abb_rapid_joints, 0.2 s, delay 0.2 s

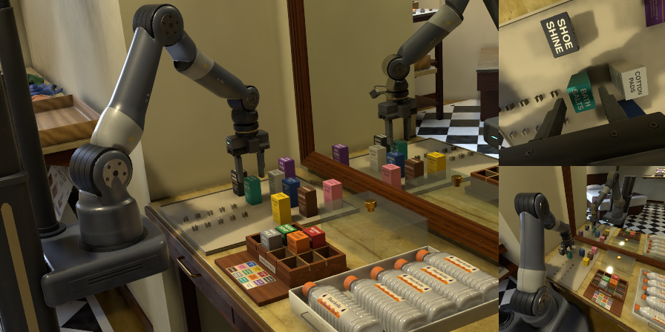R joints -16 41 87 0 52 110, 505 126 89, 0 0 -100, 100 -7 0, 52. Torso joints 366. Base. Camera -308 -1479 700, 43 85 -31, 87 -48 -10
MoveAbsJ [-15.7,41.1,87.0,0.2,52.1,109.8], vmax, fine, tool0;
g_MoveTo 52.3;
Set_torso [366.4];
Set_base [0.0,0.0,0.0];

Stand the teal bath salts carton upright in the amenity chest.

MoveAbsJ [-15.7,42.1,87.7,0.4,49.9,109.6], vmax, fine, tool0;
g_MoveTo 27.3;
